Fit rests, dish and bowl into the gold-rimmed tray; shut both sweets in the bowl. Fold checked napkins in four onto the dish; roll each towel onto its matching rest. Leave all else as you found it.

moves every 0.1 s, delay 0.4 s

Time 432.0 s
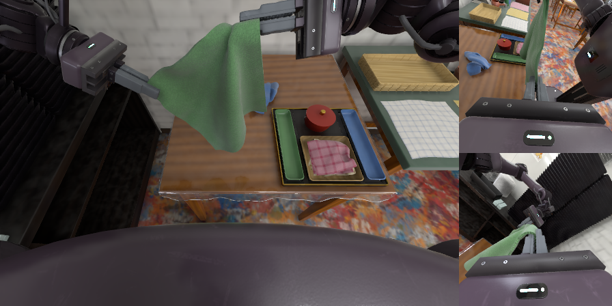C560 R505537321401513493486422561003e626533263 L466564318585551485493482402003e374536253 E500560

R490531490493500497500 L481507486499499513500
R490531490493500497500e496508512 L482507486499499512500
R489531490493500497500 L484507487499499512500
R489529491494500497500 L485506488499498512500e502488496
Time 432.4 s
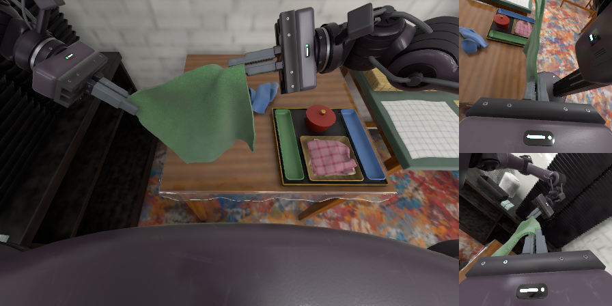C560 R501552317402516491482430569003e626533265 L456569311574566485498480402003e373535251 E500560

R492523493495500497500 L488504490500499509500e503484493
R494516494496500498500 L491502492500499506500e502487492
R497508496 L495501495500499504500
hold
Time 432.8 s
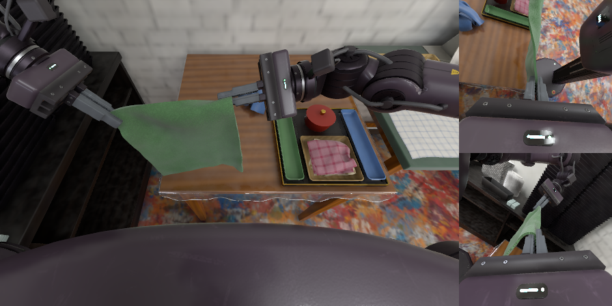C560 R496566313402519489479439577003e624536270 L448572306561578485504479402003e373534249 E500560

R501500499
hold
hold
hold
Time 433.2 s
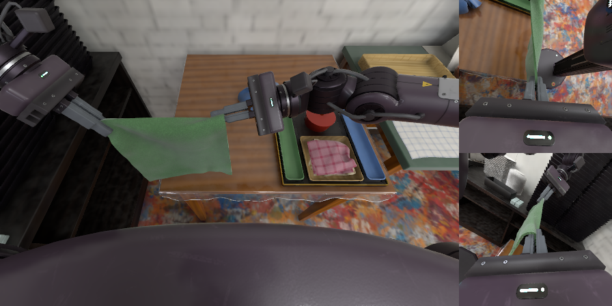C560 R493573310403521488478444580003e622536274 L444573303553584486508479403003e374530246 E500560

hold
hold
hold
R502499499 L501499500
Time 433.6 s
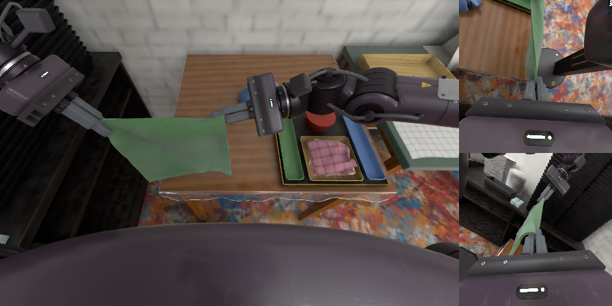C560 R493574310403521488478444580003e622536274 L444573303553584486508479403003e374530246 E500560

hold
L501499499
hold
hold
